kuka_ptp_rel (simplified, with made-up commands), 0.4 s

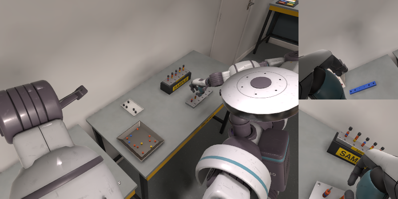R joints 101 105 -102 135 31 -53 76, 470 -522 74, 8 -4 -100, 92 -37 9, 3, tips 24 41 133, 26 76 135, 9 54 92. L joints 36 114 28 98 111 -89 18, 501 516 675, 0 0 -100, -100 0 0, 119, tips 21 14 152, 30 -130 154, 6 -130 154. Torso joints 480. Base. Camera 99 610 1130, 41 -59 -70, -83 -56 -2

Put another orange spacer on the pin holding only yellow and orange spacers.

R: PTP_REL {A1 0.50, A2 -8.16, A3 1.70, A4 2.01, A5 0.40, A6 -3.57, A7 -0.31}
R: SET_middle({middle_x 0.0, middle_y 0.9, middle_z 0.8})
L: PTP_REL {A1 0.30, A2 -0.08, A3 0.04, A4 -0.01, A5 0.00, A6 -0.21, A7 -0.02}
